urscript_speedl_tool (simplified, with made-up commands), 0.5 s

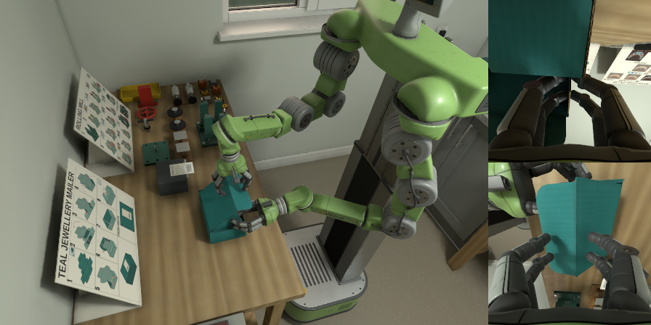R -6 867 712, 6 100 2, -96 7 -27, 56, tips 18 -36 146, 18 36 147, -18 36 147, -18 -36 147. L 2 936 619, -94 12 -31, 31 5 -95, 0, tips 18 7 146, 18 -6 146, -18 -7 146, -18 7 146. Base. Camera 1893, 3 72 69, 100 -4 0

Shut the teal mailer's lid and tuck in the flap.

right: speedl(in_tool([0.000, 0.006, 0.028, 0.15, 0.00, -0.02]), a=5)
right: rq_move(142)
right: set_thumb([0.000, 0.000, 0.000])
right: set_index([0.000, 0.000, 0.000])
right: set_middle([0.000, 0.000, 0.000])
right: set_ring([0.000, 0.000, 0.000])
left: speedl(in_tool([0.000, 0.000, 0.000, 0.00, 0.00, 0.00]), a=5)
left: rq_move(255)
left: set_thumb([-0.001, 0.024, 0.010])
left: set_index([0.000, -0.029, 0.012])
left: set_middle([0.000, -0.025, 0.011])
left: set_ring([0.000, 0.020, 0.008])
set_base([0.000, 0.000, 0.000])
